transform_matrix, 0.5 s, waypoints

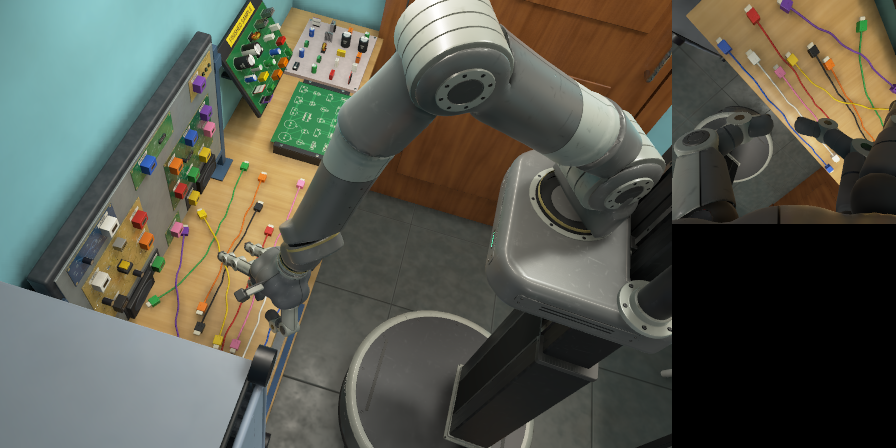R 511 213 945, 24 8 -97, 76 -63 14, 24, tips 0 -25 158, 30 125 157, 0 23 160, -30 125 157. Base. Camera 342 651 1946, 8 -56 -83, -94 -31 11
matrix: 0.600 0.762 0.245 0.511 0.770 -0.633 0.083 0.213 0.218 0.139 -0.966 0.945; gripper: 0.024; thumb: 0.000 -0.025 0.158; index: 0.030 0.125 0.157; middle: 0.000 0.023 0.160; ring: -0.030 0.125 0.157
base: 0.000 0.000 0.000

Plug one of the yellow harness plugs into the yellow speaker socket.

matrix: 0.192 0.979 0.061 0.549 0.980 -0.195 0.040 0.254 0.051 0.052 -0.997 0.916
